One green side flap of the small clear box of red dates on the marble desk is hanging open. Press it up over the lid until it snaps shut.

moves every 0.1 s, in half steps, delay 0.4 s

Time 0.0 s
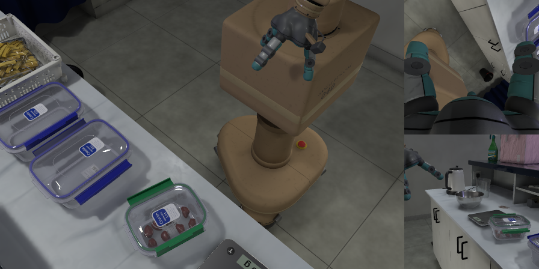C552 R545652428464591480410471532133t500420620i570540620m430540620e587544522

hold
R487502489496502499500t500504500i497498500m503498500
R468504468493504497500t500507500i494496500m506496500
R446508446487504495500t500510500i491495500m509495500
R430512432481506495500t500511499i491495499m509495499
R422512426479508494500t500511499i491495499m509495499
R420514425479508494500t500511499i491495499m509495499
R420516425479508494500t500511500i491495500m509495500
R420518425479508494500t500504501i496498501m504498501
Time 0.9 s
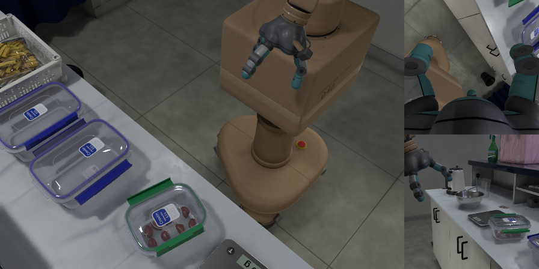C552 R537654420466591475410477536123t500428620i562536620m438536620e586542512

R420520425477508493500t500511500i487492500m513492500
R419522427477508493500t500503500i498499500m502499500
R418524429479508494500t500503500i497498500m503498500
R420528430479508494500t500499500i502501500m498501500
R419534432480508492500t500499500
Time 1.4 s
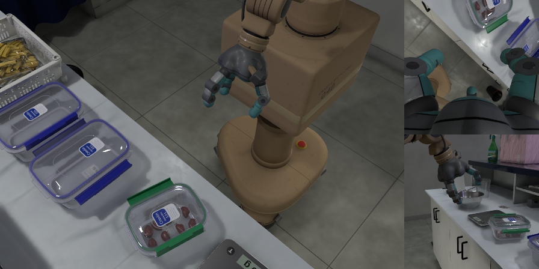C552 R515658400469586459412491547097t500442620i551530620m449530620e573542486

R419536434480508492500
R425538440479508494500
R432540449481506495500
R444538461484506496500
R458532470488504497500
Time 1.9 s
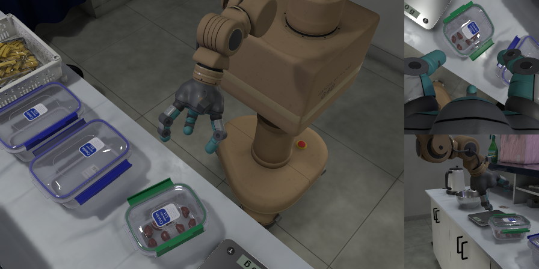C552 R495665382471579447415505553089t500445620i548527620m452527620e554551466

R474520483492502499500
R489508496496502499500
hold
hold
hold
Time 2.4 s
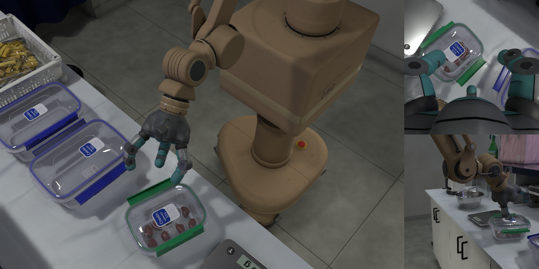C552 R477676369471571436419518556090t500445620i548528620m452528620e539564454

hold
R482536502494498498500
R465574501490496494500
R460586493490498494500
R469576486491500494500
R486554481493500495500
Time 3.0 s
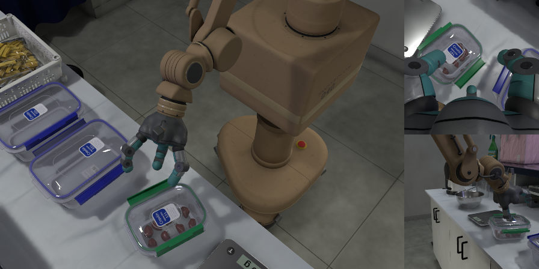C552 R476677369471571435420519557090t500445620i548528620m452528620e538566453

R497536480
R508518475
R513510473
R513508479
R509508488504500501500
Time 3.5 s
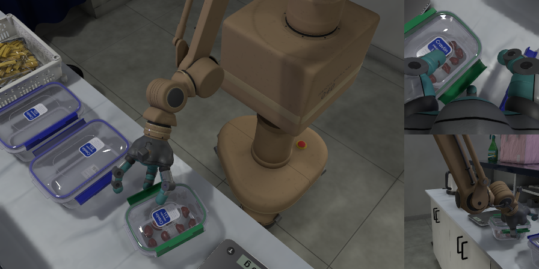C552 R468696366476566429420528553090t500445620i548528620m452528620e525583446

R504500495512500507500
R504496495521500513500
R504492495528498517500
R505490493532498521500
R505488493534500522500t500498501
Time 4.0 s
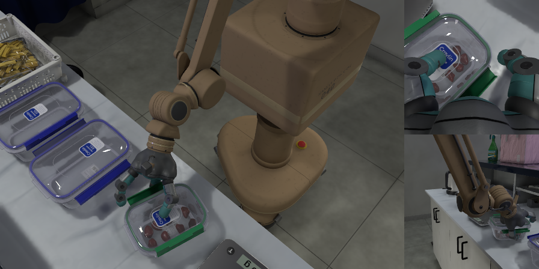C552 R470699361476566429420528554090t500445619i548528620m452528620e525587442

R505490493536500523500
R506490491534500522500m501499500
R504494491531500521500t500496501m501499500
R502498494520498514500m502499499
Rt500494501
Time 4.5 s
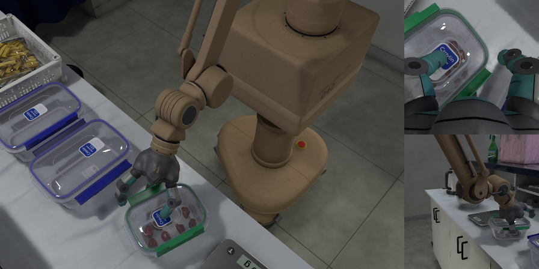C552 R471695360467577445418505557089t500447619i548528620m451528620e532581441

R499508497505500504500
R501508498t500493500m499500500
hold
Rt500493500
Rt500492500m507496500
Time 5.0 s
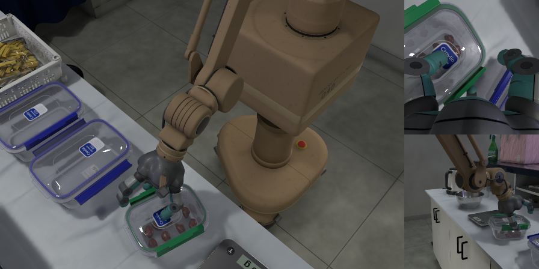C552 R472692359458581460418485556088t500448620i548528620m452528620e537579439

hold
R501508498
Rm506497500
Rm502499500
hold
hold
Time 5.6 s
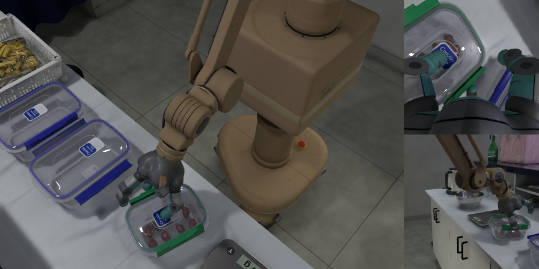C552 R472692359458581460419485556087t500447619i548528620m454526619e537579439

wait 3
R500494500t500497500m492505500
R501476503t500493500i504502499m489506500
R512454513t500493500i507504500m487508500
R524438527t500491500i509505500m488507500
R537430536t500490500i510506500m488507500
R548430541t500489500i510506500m489507500
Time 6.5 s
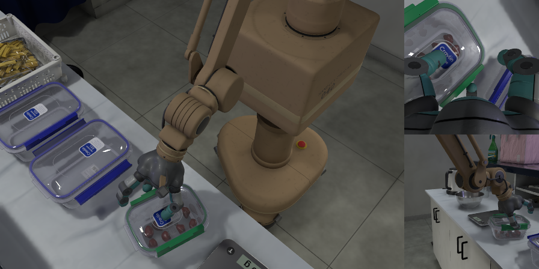C552 R472692359458581460419485556086t500443619i548528620m459524620e537578439

R555438541t500491501i511506500m489506500
R556448539t500488500m492505500
R544464530i507504500m493504500
R530478523
R515490510
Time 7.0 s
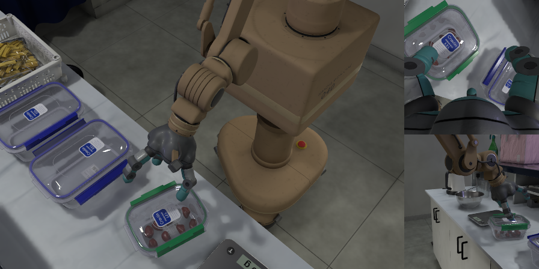C552 R478678365457581461419483556112t500433620i557533620m443533620e546564449

hold
R500500500
hold
hold
hold
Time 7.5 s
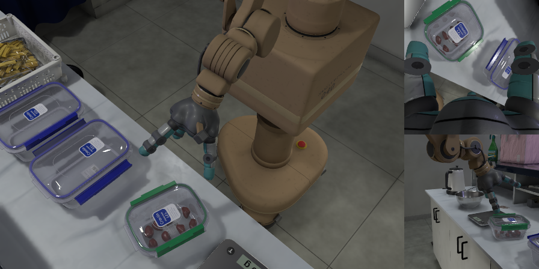C552 R490667374457581461419483556133t500419620i570540620m430540620e554555457

hold
hold
hold
hold
hold
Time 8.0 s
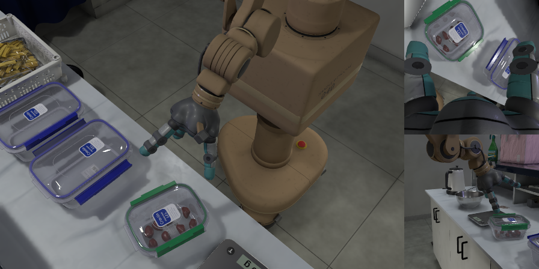C552 R490667374457581461419483556133t500419620i569540620m431540620e554555457

hold
hold
hold
hold
hold
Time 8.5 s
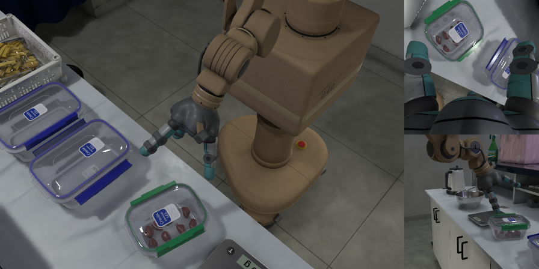C552 R490667374457581461419483556133t500419620i569540620m431540620e554555457

done
